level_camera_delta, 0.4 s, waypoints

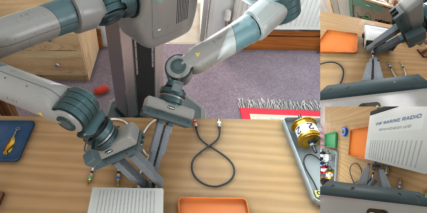R -19 622 392, 56 82 -12, -82 57 1, 26. L -17 627 444, -26 57 -78, -94 -34 7, 4. Camera 677, 0 69 73, 100 0 0

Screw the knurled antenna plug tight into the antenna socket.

R500500499500500579506 L501500500500500500496
